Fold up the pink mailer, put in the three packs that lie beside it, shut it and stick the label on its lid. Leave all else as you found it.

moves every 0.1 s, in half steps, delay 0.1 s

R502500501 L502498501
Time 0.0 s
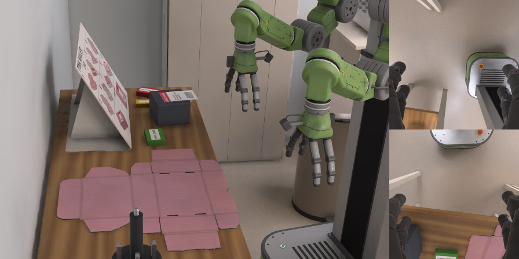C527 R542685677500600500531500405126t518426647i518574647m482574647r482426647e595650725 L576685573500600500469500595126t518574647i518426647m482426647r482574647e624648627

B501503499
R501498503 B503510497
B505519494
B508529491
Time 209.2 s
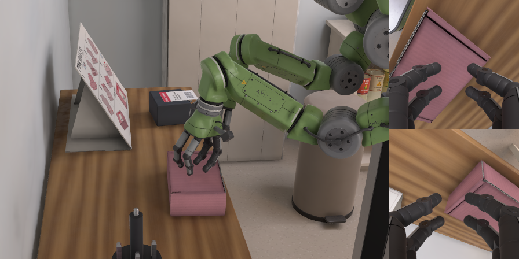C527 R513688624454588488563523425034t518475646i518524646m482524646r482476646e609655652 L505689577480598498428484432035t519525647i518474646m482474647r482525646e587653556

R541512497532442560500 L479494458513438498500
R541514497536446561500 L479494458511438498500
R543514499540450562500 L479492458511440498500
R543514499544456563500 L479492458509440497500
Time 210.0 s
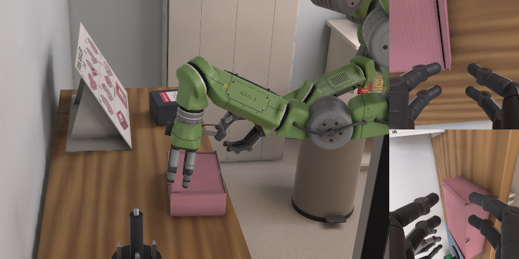C527 R528693624411539476540592504040t518472647i518528646m482528646r482472646e643650683 L496687561486599499503499400035t519525647i518474647m482474647r482525646e579645553

Re493520519
Re496520510
Re497518508
Re497518508
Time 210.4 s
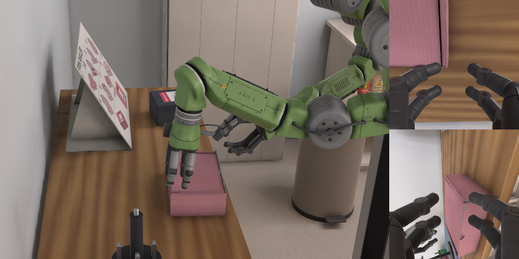C527 R529693623410535474533594509040t518472647i518528646m482528646r482472646e641650688 L495687560486599499508500400035t519525647i518474647m482474647r482525646e578645553

hold
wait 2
B500497500
B500490500
B500481500
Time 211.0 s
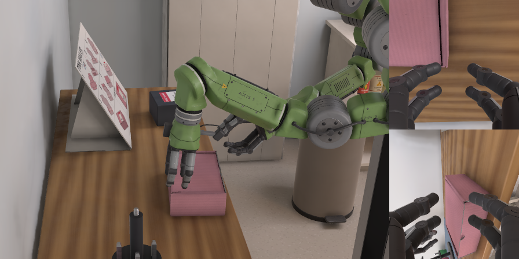C527 R529693623410535475533594509040t518472647i518528646m482528646r482472646e641651688 L495687560486599499507500400035t519525647i518474647m482474647r482525646e578645553

B499472500
B499464500
B499456501
B500450501
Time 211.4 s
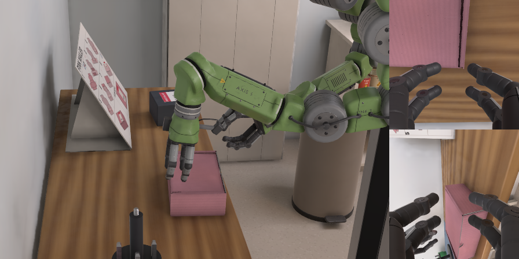C527 R528693634410535475533594509040t518472647i518528646m482528646r482472646e641650699 L495687570486599499507500400035t519525647i518474647m482474647r482525646e577645564

B499445501
B499441500
B499439500
B499437500
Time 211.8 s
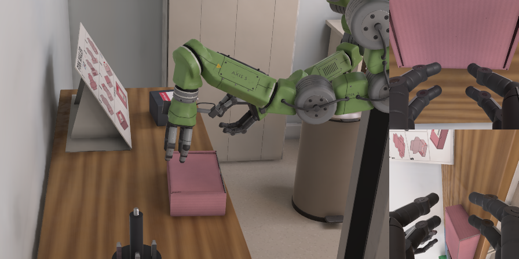C527 R527693657410535474533594509040t518472647i518528646m482528646r482472646e639651722 L493687593486599499508500400035t519525647i518474647m482474647r482525646e576645587

B499437501
B499438501
B499442501
B499445500
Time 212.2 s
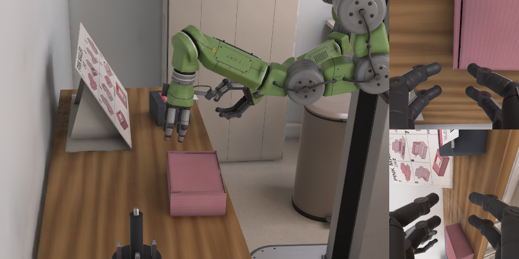C527 R525693685410534474533594509040t518472647i518528646m482528646r482472646e637651749 L492687621486599499508500400035t519525647i518474647m482474647r482525646e574645614

B499450500
B499457500
B499464501
B500472500
